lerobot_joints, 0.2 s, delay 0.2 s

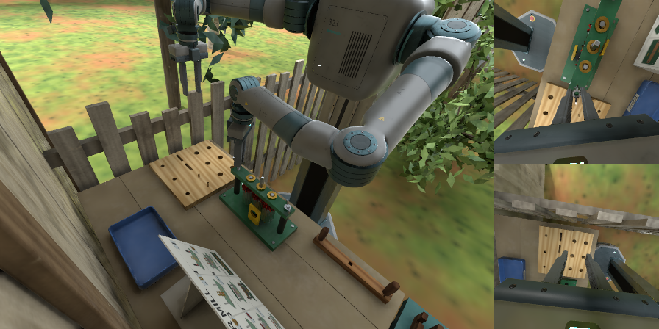R joints 84 75 -85 127 -92 90 -38, 450 -400 295, 0 0 -100, -100 0 0, 45. L joints 68 7 -88 104 69 -94 35, 472 -80 163, 0 0 -100, 87 49 0, 20. Torso joints 874. Base. Camera 896 358 683, -55 -52 -66, -73 67 9
{"right_j1.pos": 84.0, "right_j2.pos": 74.9, "right_j3.pos": -84.6, "right_j4.pos": 127.3, "right_j5.pos": -91.7, "right_j6.pos": 90.4, "right_j7.pos": -37.9, "right_grip.pos": 35, "left_j1.pos": 68.4, "left_j2.pos": 7.1, "left_j3.pos": -87.8, "left_j4.pos": 103.7, "left_j5.pos": 69.0, "left_j6.pos": -94.4, "left_j7.pos": 34.5, "left_grip.pos": 16, "t1.pos": 873.8, "forward.pos": 0.0, "left.pos": 0.0, "turn_left.pos": 0.0}

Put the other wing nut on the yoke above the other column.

{"right_j1.pos": 84.0, "right_j2.pos": 74.8, "right_j3.pos": -84.6, "right_j4.pos": 127.3, "right_j5.pos": -91.7, "right_j6.pos": 90.4, "right_j7.pos": -37.8, "right_grip.pos": 35, "left_j1.pos": 67.8, "left_j2.pos": 7.2, "left_j3.pos": -88.2, "left_j4.pos": 103.4, "left_j5.pos": 68.2, "left_j6.pos": -93.8, "left_j7.pos": 34.2, "left_grip.pos": 0, "t1.pos": 873.8, "forward.pos": -0.1, "left.pos": 0.0, "turn_left.pos": 0.0}
